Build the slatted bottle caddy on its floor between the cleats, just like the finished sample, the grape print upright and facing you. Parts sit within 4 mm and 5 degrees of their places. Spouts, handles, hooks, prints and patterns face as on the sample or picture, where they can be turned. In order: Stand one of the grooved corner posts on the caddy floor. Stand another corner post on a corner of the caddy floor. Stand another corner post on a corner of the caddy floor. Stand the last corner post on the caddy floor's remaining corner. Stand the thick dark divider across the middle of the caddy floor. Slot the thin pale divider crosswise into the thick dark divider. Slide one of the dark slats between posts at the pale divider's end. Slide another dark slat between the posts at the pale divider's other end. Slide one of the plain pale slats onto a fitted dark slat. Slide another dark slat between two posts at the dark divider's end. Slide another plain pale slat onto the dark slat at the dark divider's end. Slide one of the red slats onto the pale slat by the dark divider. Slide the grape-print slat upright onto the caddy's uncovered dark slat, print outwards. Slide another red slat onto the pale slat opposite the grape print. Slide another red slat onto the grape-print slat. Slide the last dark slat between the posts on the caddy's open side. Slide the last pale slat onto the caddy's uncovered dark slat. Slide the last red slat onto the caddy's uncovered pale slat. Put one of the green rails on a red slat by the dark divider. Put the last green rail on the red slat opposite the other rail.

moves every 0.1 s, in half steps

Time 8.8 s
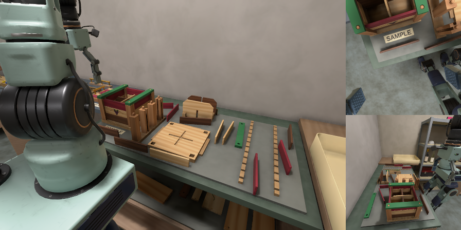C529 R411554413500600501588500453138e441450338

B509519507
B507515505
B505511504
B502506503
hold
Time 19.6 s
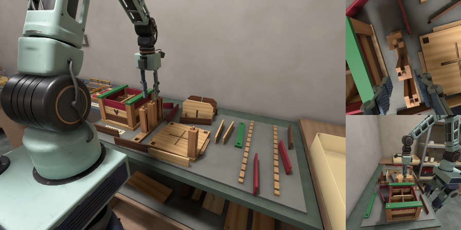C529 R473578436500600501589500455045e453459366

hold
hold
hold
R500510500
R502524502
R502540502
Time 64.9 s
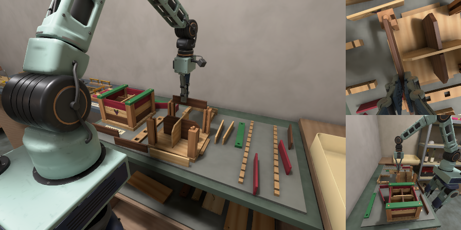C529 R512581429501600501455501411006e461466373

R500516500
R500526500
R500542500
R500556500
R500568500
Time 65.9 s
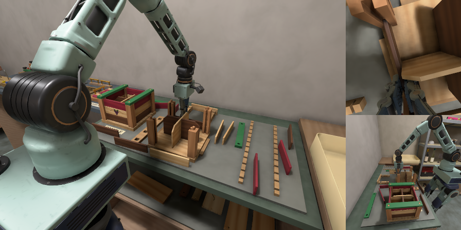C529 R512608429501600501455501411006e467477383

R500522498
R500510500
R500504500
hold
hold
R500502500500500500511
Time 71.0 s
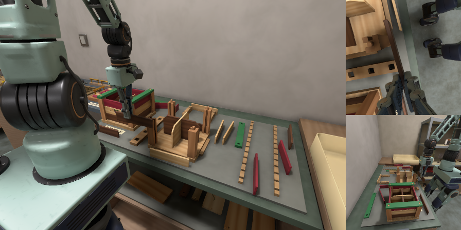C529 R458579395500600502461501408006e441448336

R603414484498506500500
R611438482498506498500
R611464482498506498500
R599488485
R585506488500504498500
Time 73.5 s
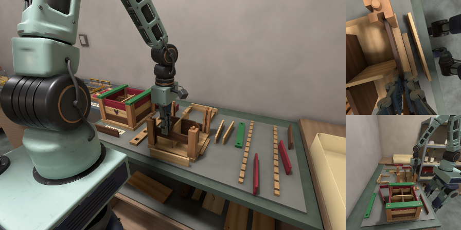C529 R492599389500600499455499411006e452455358

R500558498
R500546498
R500534500
R500522500
R500512500
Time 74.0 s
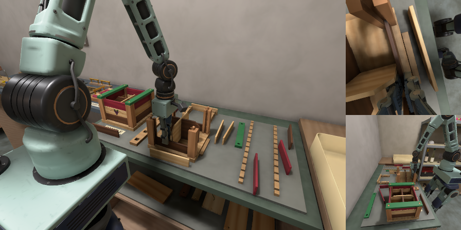C529 R492609389500600500455500411006e458461367

hold
hold
R500504500
R500506500
R500508500
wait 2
R500506500
R500502500500500500511
hold
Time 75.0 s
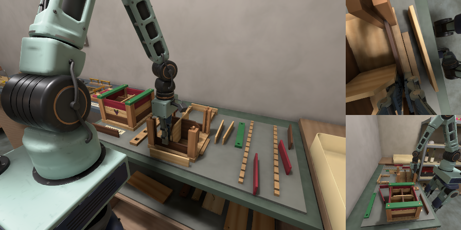C529 R492609389500600500455500411008e458461367

hold
hold
R500498500
R500492500
R500482500
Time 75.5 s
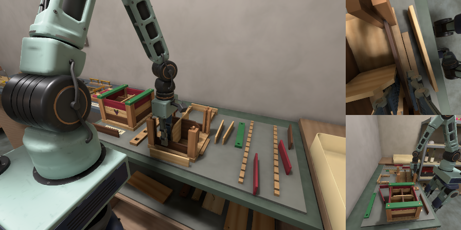C529 R492608389500600500455500411017e458461367

R498458500
R498436498
R498422492500498500500
R498424480500496500506
R493448459500494500500
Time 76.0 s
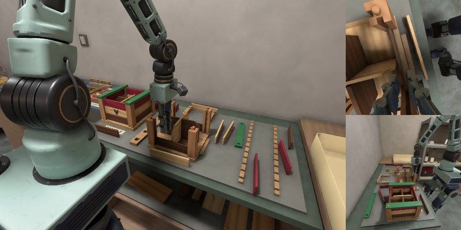C529 R491591387500600501456501410017e450452352

R488480443500492500500
R489520447
R492554463498496500500
R496570482498496500500
R499570494
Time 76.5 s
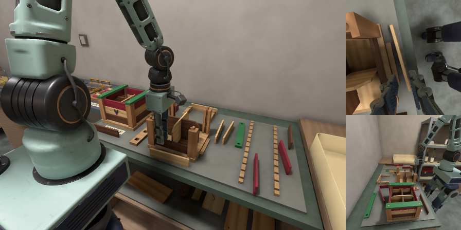C529 R489598376500600500461500408023e452452351

R500550498
R500526500
R500508500
R500502500
hold
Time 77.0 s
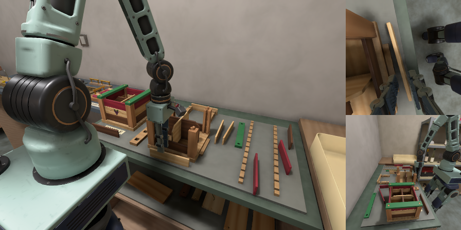C529 R489606376500600500461500408023e457456358

hold
R500506500
R500516500
R500526500
R502530502
R500530500
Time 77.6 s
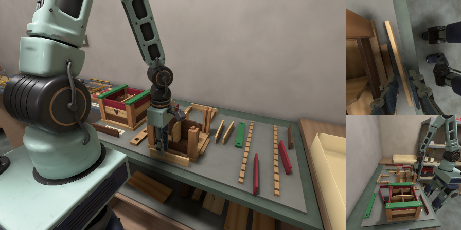C529 R489611376500600500461500408023e461459361

R500526500
R500518500
R500508500500500500484
R500502500
hold
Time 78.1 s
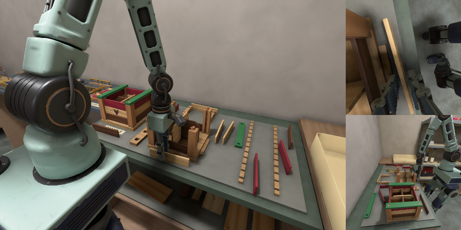C529 R489615376500600500461500408015e465461364

hold
hold
R500492500
R500480500
R500450500
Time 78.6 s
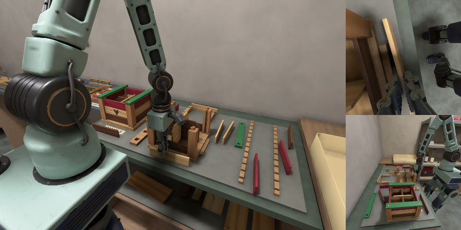C529 R489613376500600500461500408007e463460363

R500420500
R500394500
R500382502
R504380507
R510384518
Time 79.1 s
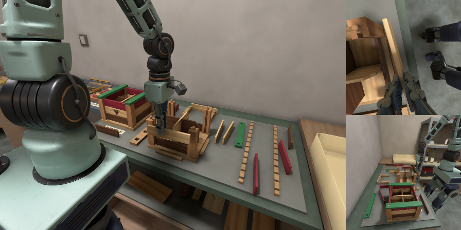C529 R489585377500600501461501408007e447448338

R522404546498502500500
R535430576498504500500
R542462601
R549486612500504500500
R549498616
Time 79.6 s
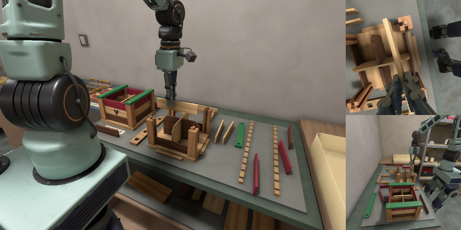C529 R499569398500600500459500409007e447450346

R550500618502504500500
R549502612502504498500
R547506604502504498500
R536526582
R524544554502502500500
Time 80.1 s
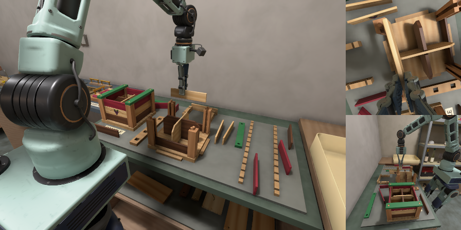C529 R511571426500600499456499410007e453462371

R512542528
R504530509
R500514500
hold
hold
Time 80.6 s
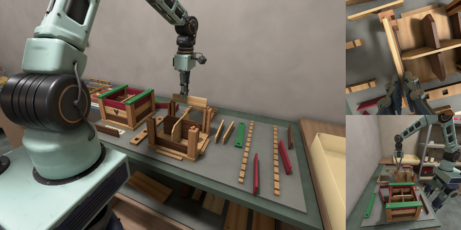C529 R512578429500600500455500411007e456466376

R500504500502500498500
R500510500503500497500
R500510500
R500508500
R500510500
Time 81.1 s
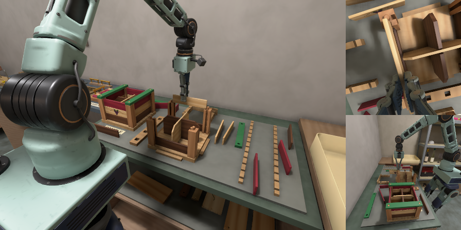C529 R512580429502600502455502411007e455466376

R500512500
R500516500
R500524500
R500540500
R500552500
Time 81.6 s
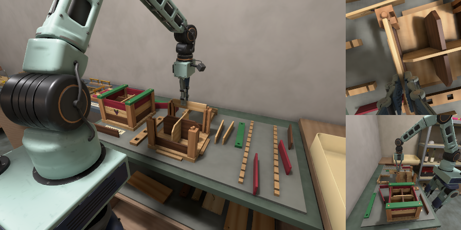C529 R512586429502600502455502411007e457468378

R500556500
R500552500
R500544500
R500534500
R500522500
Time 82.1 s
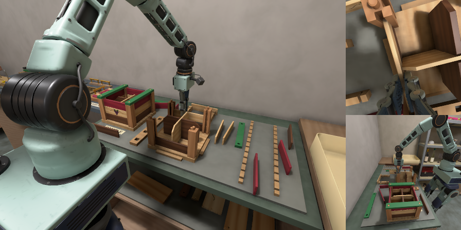C529 R512599430502600502455502411007e460474383

R500510498
R500504498
hold
R500504500
hold
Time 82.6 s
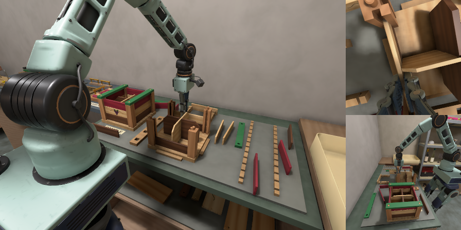C529 R512600429502600502455502411007e460474384

R500504500500500500510
R500502500
R500500500
R500492500
R500482500
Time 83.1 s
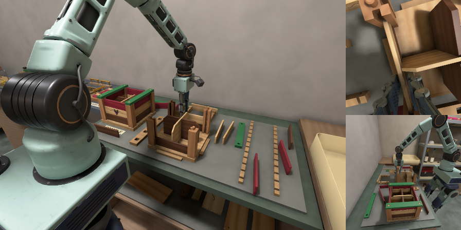C529 R512599429502600502455502411017e460474384

R500460500
R496434499
R482414500
R465408499
R438422497
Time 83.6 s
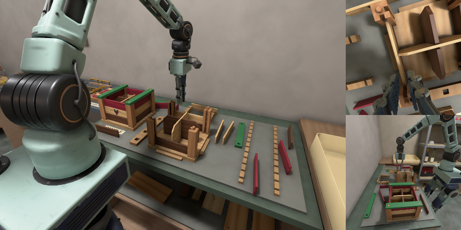C529 R507579429502600503455503411017e454465375

R413442496
R397468496
R390488495498498500506
R387498496
R387500496498500502500
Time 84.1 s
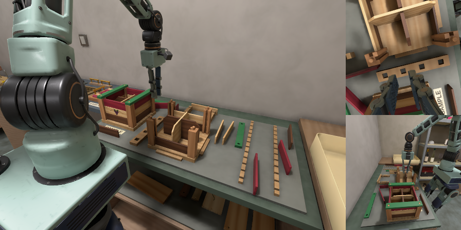C529 R477573428502600502456503410023e441456363

R389500495498500502500
R389500495
R389500495
R389502495
R389508495498498502500
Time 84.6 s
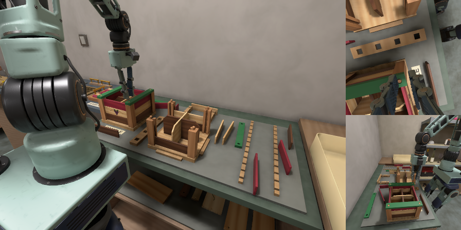C529 R447574427501600502456502410023e432453355

R388520493
R389544495
R390570495
R401592497
R416602498
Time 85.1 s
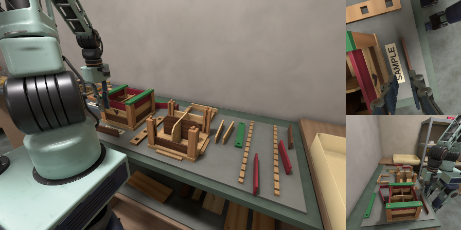C529 R418591426501600501457501410023e421458361

R442596498
R469576498
R489546498
R500524500
hold
